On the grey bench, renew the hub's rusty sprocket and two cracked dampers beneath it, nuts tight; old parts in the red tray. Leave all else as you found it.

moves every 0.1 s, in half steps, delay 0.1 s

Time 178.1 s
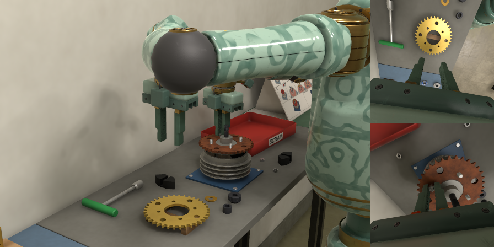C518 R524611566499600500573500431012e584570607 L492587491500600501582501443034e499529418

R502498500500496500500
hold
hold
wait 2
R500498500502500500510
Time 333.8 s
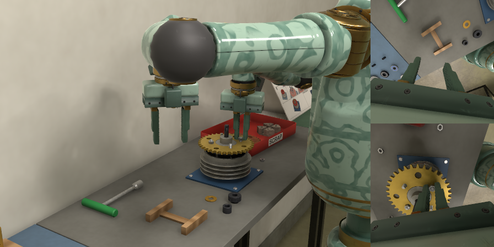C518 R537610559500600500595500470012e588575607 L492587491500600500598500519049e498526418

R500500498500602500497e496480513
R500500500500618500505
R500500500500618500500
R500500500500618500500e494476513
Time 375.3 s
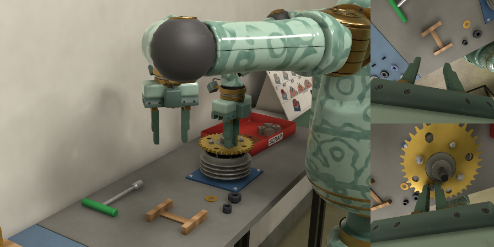C518 R529611546499600500572500570012e568539605 L492587491500600500598500519049e498525418

hold
R500498498500498500510
R500498498500498500509
hold
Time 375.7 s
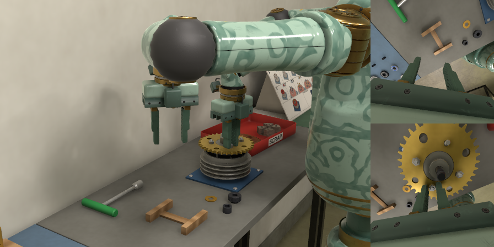C518 R529611546499600500575500566017e568539604 L492587491500600500598500519049e498525418

R500500502500470502500e505516505
R502500502500422500500
R502500500500392500500
R500498500500382500500
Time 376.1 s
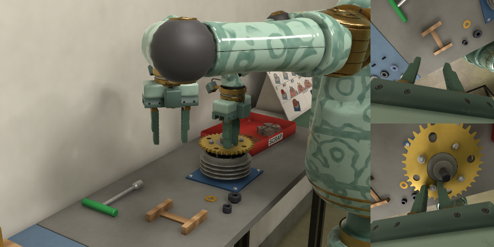C518 R529611546499600500556500583021e569541605 L492587491500600500598500519049e498525418

R502500500500380500500
R502500500500380500500e508532499
R500500500500380500500
R500500500500382500500
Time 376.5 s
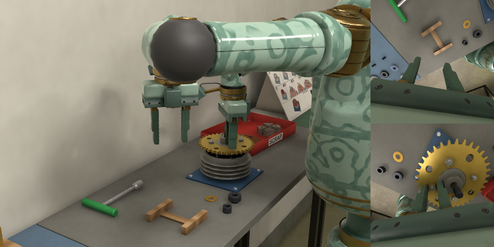C518 R529610546499600500472500596021e570547605 L492587491500600501598500519049e498525418

R500500500500382502500
R500500500502382502500
R502500500502380500500e507528495
R502498500500380500500
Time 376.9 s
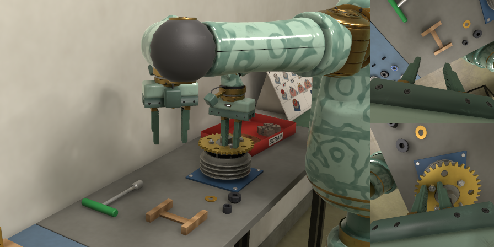C518 R529611546499600500409499541021e572552605 L492587491500600500598500519049e498525418

R502500500500382500500
R500500500500380502500
R500500498500382502500
R502500500500382500500e508528491
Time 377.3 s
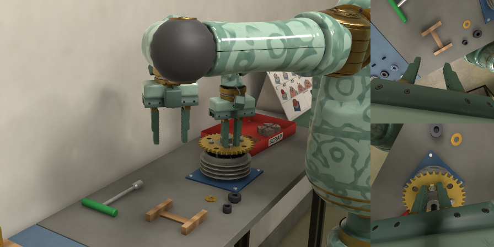C518 R529610546499600500410499456021e573557604 L492587491500600500598500519049e498525418

R500500500502382500500
R500500500500380502500
R500500498500380502500
R502500500500382500500e508526489
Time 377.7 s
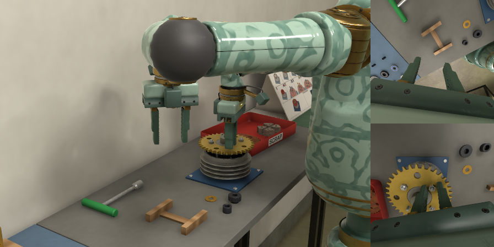C518 R529611546499600500465500406021e575562602 L492587491500600500598500519049e498525418

R502500500502382500500
R500500500500382500500
R500498498500382500500
R502500498500380500488e511528486
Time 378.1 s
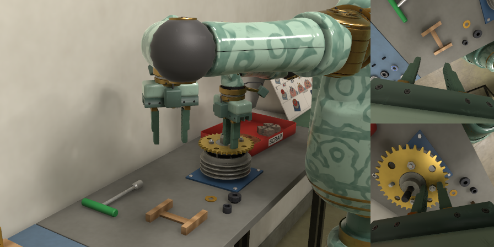C518 R529611546499600500558500419021e576567600 L492587491500600500598500519049e498525418

R500498500500412502500
R500500500500458502500
hold
hold
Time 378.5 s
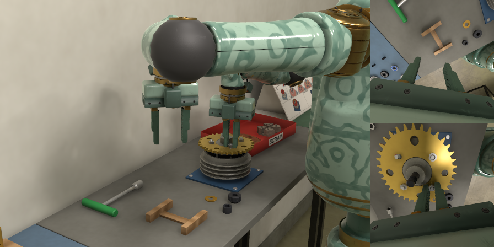C518 R529611546499600500595501468012e578571598 L492587491500600500598500519049e498525418

R500500500500532500497
R500500500500578500497
R502500500500608500505
R502500500500618498500e492478511
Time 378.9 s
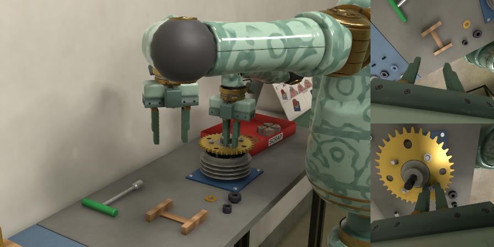C518 R529611546499600500583501445012e577569599 L492587491500600500598500519049e498525418

R502500500500620498500
R500500500500618500500
R500500500500618500500e494480509
R502500500500618500500
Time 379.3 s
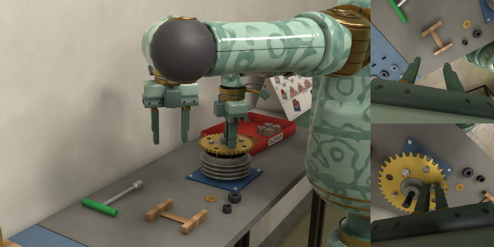C518 R529611546499600500512500401012e575564602 L492587491500600500598500519049e498525418

R502500498500618500500
R500500498500620500500
R500500498500620500500e493480505
R500500498500618500500
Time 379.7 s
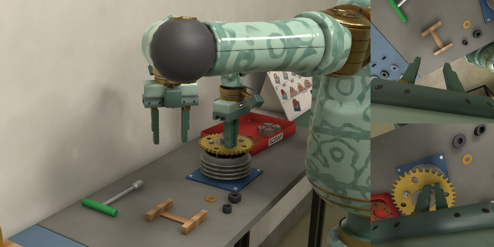C518 R529611546499600500432500427012e573559603 L492587491500600500598500519049e498525418

R500500498500618500500
R500500498498620500500
R500500498498620500500e495482503
R500500498500618500500
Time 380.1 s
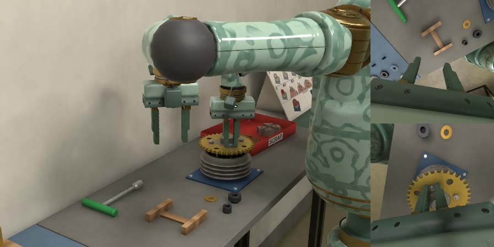C518 R529611546499600500400499505012e572554604 L492587491500600500598500519049e498525418

R500498498500618500500
R500498498500620500500
R500498498500618500500e494480501
R500498498500618500500
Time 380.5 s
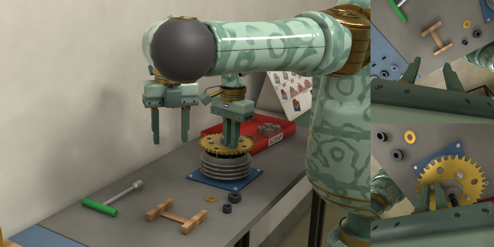C518 R529611546499600500440499580012e571548605 L492587491500600500598500519049e498525418

R500498498500618500500
R500498498500618500500
R500498498500620500500e494476499
R500498498500620500500
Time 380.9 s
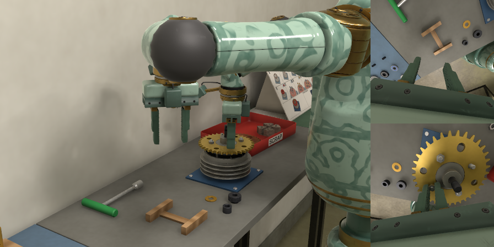C518 R529611546500600500512500599012e569543605 L492587491500600500598500519049e498525418

R500498498500588500500
R500498500500542502500
hold
hold
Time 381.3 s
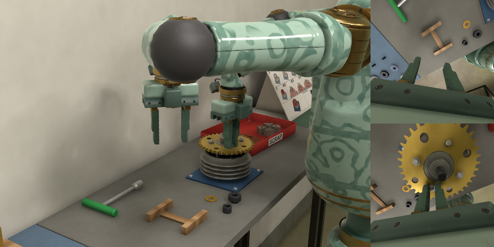C518 R529611546499600500575500566012e568540605 L492587491500600500598500519049e498525418

R500498500500500500510
R500498500500500500509
hold
hold
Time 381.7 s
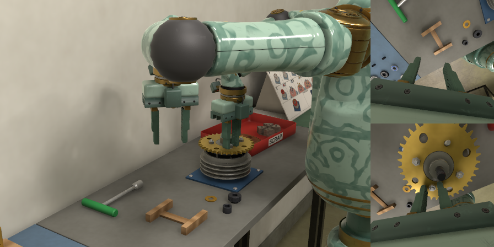C518 R529611546499600500575501566021e568540605 L492587491500600500598500519049e498525418

hold
R502500500500468500500
R500500498500422500500
R500500500500392500500e508530501
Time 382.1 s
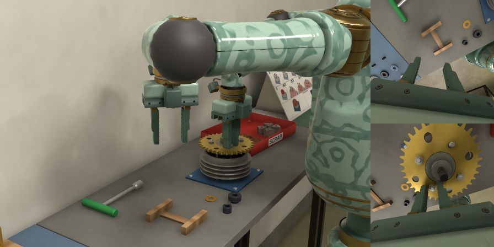C518 R529611546499600500564501577021e568540605 L492587491500600500598500519049e498525418

R500500500500382500500
R502500500500380500500
R502500500500380500500
R500500500500382500500
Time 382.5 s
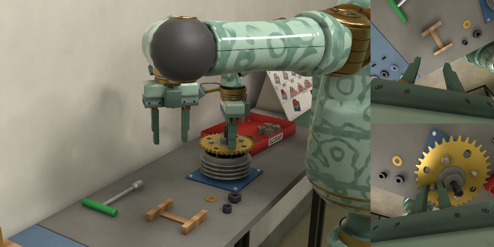C518 R529611546499600500483500599021e570546605 L492587491500600500598500519049e498525418

R500500500502382502500e507530497
R500498500500382502500
R502500500500380500500
R502500500502382500500
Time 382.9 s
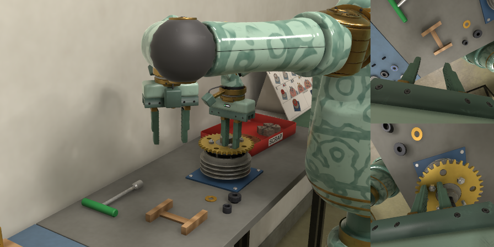C518 R529611546499600500414500551021e571551605 L492587491500600500598500519049e498525418

R500500498502382502500e507526495
R500498500500380502500
R502500500500380500500
R502500500500382500500e507524493
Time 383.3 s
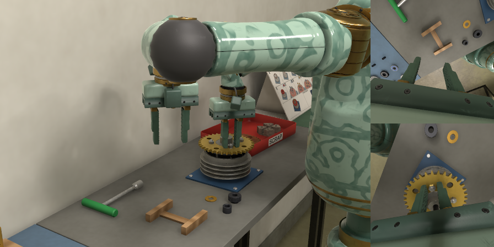C518 R529611546499600500406499466021e573556604 L492587491500600500598500519049e498525418

R500500498502382500500
R500500500502380500500
R500500500500382500500e508526491
R502500500500382500500
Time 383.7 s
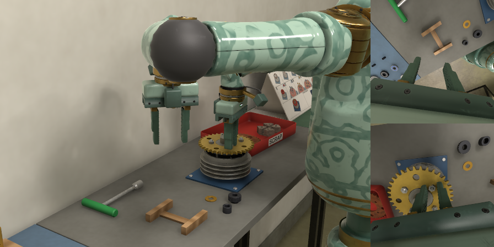C518 R529611546499600500465500406021e574561603 L492587491500600501598500519049e498525418

R500498500500382502500
R500498500500382502500
R502500498500380500500e510528488
R502500498500380500500
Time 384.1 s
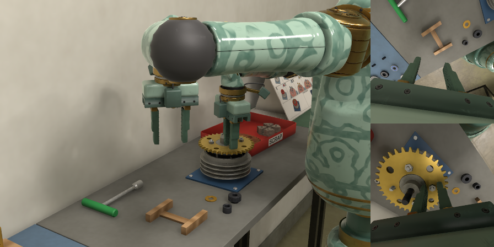C518 R529611546499600500540500408021e576566601 L492587491500600500598500519049e498525418

R500500500500382500488
R500500500500412500500
R500500500500458500500
hold
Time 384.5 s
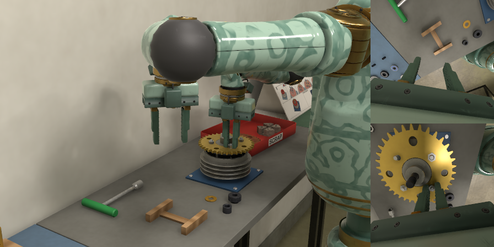C518 R529611546499600500594500467012e577570599 L492587491500600500598500519049e498525418

hold
R500500500500532500497e500500502
R500500500500578500497
R502500500500608500505
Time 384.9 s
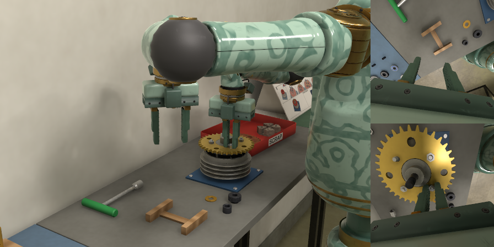C518 R529611546499600500589500454012e577570599 L492587491500600500598500519049e498525418

R502500500500618500500e494478511
R502500500500620500500
R500500500500618500500
R500500500500618498500e491478507
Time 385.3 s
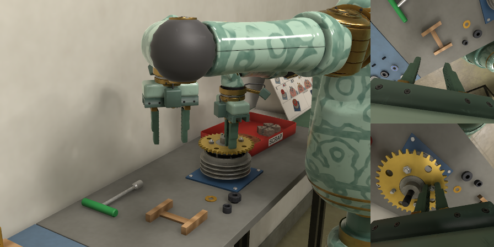C518 R529611546499600500523500403012e576566601 L492587491500600500598500519049e498525418

R502500500500620498500
R502500498500620500500
R502500498500618500500
R500500498500618500500e493480505
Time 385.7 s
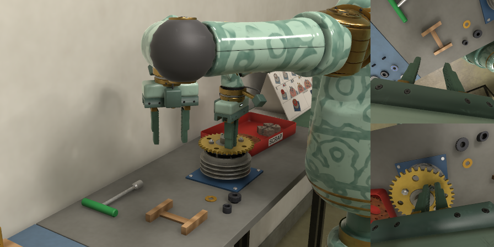C518 R529611546499600500440499420012e574560603 L492587491500600500598500519049e498525418

R500500498500620498500
R500500498500620498500
R500500498500618500500e495480505
R500500498500618500500
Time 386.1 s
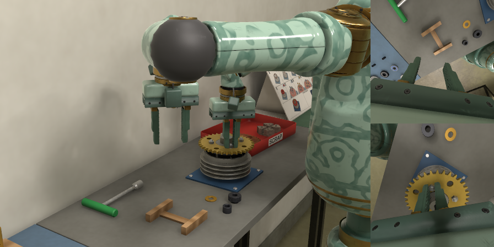C518 R529611546499600500400499495012e572555604 L492587491500600500598500519049e498525418

R500500498498618500500
R500500498498620500500
R500500498500620500500e495480503
R500498498500618500500
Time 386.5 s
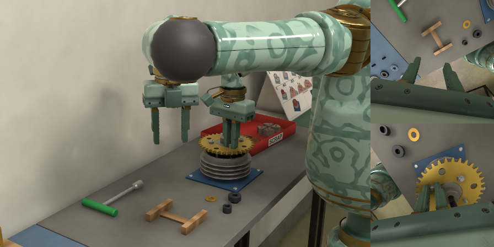C518 R529611546499600500432499573012e571550605 L492587491500600500598500519049e498525418

R500498498500618500500
R500498498500620500500
R500498498500620500500e494478499
R500498498500618500500
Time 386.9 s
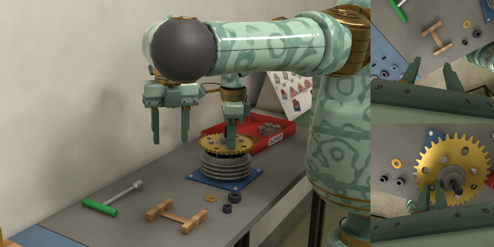C518 R529611546499600500501500600012e570545605 L492587491500600500598500519049e498525418

R500498498498618500500
R500498498498588500500
R500498498500542500500
hold
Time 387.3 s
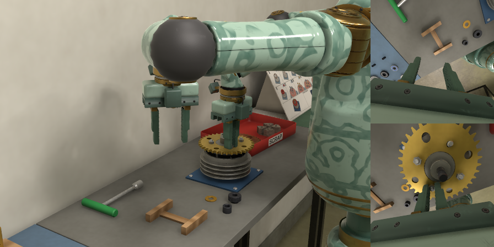C518 R529611546499600500574500567012e568540605 L492587491500600500598500519049e498525418

hold
R500498500500500500510
R500498500500500500509
R500500500500498500500
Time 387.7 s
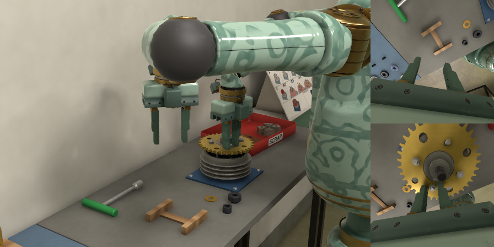C518 R529611546500600500575500566022e568540605 L492587491500600500598500519049e498525418

R500500500500470500500
R502500500500428502500
R502500500500400502500e508528503
R502500500500392500500
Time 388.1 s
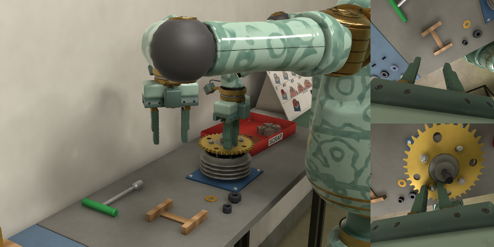C518 R529611546499600500549501587021e569541605 L492587491500600501598500519049e498525418

R500498500500390500500
R500498500500390500500
R500500500502390500500
R500500500502390500500e507528497
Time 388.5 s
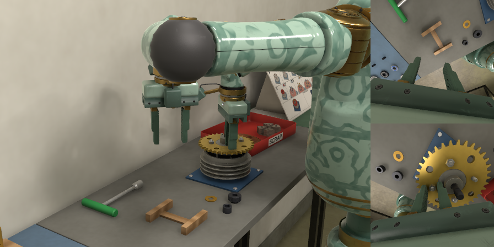C518 R529611546499600500471500596021e570546605 L492587491500600501598500519049e498525418

R500500500500392500500
R502500500500390500500
R502500500500390502500
R500500500500390502500
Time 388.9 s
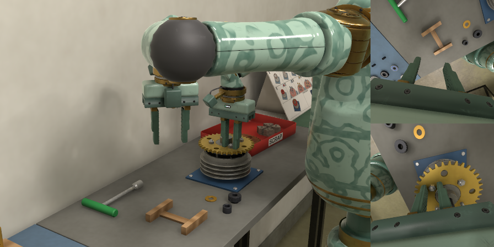C518 R529611546499600500411499545021e571552605 L492587491500600500598500519049e498525418

R500500500500390500500e507524495
R500498500500390500500
R502500498502392500500
R502500500502390502500
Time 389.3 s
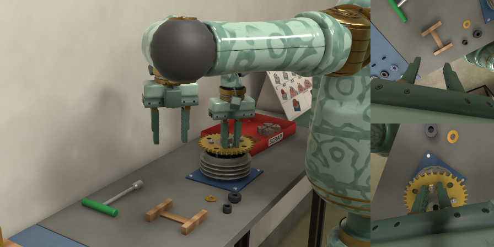C518 R529611546499600500406499467021e573556604 L492587491500600500598500519049e498525418

R502500500500390500500e507526493
R500500500500390500500
R500500498500390500500
R500498498500390500500
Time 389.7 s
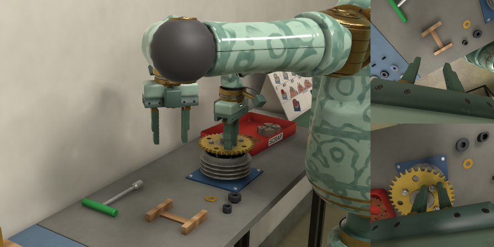C518 R529611546499600500458500409021e574561603 L492587491500600500598500519049e498525418

R502498500500392500500e510524491
R502500500500392502500
R500500500500390502500
R500500500500390500500
